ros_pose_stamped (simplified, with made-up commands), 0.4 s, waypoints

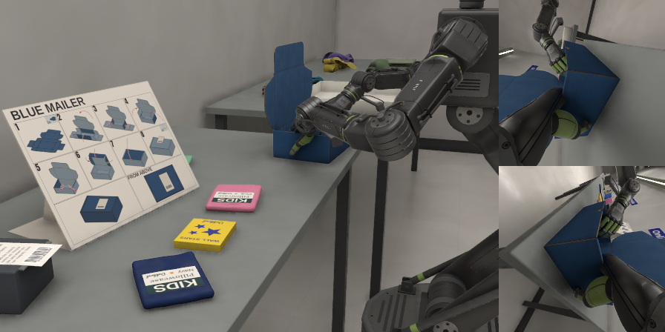R 441 -143 25, 58 0 -81, 9 99 6, 8, tips 18 37 124, 20 59 123, 4 62 123, -13 64 121, -28 68 109. L 469 118 31, 59 -22 -78, 18 97 -14, 5, tips 18 -38 125, 22 -57 123, 4 -58 122, -13 -65 121, -27 -67 109. Base. Camera 55 1624 466, 33 -90 -30, -94 -34 -1
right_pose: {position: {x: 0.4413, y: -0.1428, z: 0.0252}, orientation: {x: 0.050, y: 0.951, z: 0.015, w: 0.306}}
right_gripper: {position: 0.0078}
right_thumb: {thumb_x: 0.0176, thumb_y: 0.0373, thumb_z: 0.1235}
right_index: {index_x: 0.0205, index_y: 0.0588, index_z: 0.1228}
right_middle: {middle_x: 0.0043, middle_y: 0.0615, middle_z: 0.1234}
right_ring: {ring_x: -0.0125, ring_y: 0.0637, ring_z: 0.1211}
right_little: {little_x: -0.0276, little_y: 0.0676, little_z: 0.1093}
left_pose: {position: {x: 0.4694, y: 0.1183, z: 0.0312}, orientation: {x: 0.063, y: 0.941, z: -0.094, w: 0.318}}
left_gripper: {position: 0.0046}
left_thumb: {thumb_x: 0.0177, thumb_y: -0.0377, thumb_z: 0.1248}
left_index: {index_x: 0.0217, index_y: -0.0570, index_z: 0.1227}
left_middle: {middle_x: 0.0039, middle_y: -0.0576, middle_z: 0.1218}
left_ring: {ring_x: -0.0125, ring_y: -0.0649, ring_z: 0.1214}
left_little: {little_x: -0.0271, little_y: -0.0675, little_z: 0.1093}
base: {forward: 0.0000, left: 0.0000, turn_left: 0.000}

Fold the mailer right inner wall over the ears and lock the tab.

right_pose: {position: {x: 0.4454, y: -0.1433, z: 0.0346}, orientation: {x: 0.024, y: 0.943, z: 0.056, w: 0.328}}
right_gripper: {position: 0.0000}
right_thumb: {thumb_x: 0.0182, thumb_y: 0.0458, thumb_z: 0.1212}
right_index: {index_x: 0.0205, index_y: 0.0567, index_z: 0.1228}
right_middle: {middle_x: 0.0043, middle_y: 0.0611, middle_z: 0.1234}
right_ring: {ring_x: -0.0126, ring_y: 0.0637, ring_z: 0.1211}
right_little: {little_x: -0.0277, little_y: 0.0677, little_z: 0.1093}
left_pose: {position: {x: 0.4693, y: 0.1178, z: 0.0249}, orientation: {x: 0.066, y: 0.938, z: -0.093, w: 0.326}}
left_gripper: {position: 0.0000}
left_thumb: {thumb_x: 0.0160, thumb_y: -0.0589, thumb_z: 0.1165}
left_index: {index_x: 0.0207, index_y: -0.0468, index_z: 0.1183}
left_middle: {middle_x: 0.0047, middle_y: -0.0464, middle_z: 0.1157}
left_ring: {ring_x: -0.0125, ring_y: -0.0649, ring_z: 0.1217}
left_little: {little_x: -0.0271, little_y: -0.0671, little_z: 0.1093}
base: {forward: 0.0000, left: -0.0002, turn_left: 0.000}
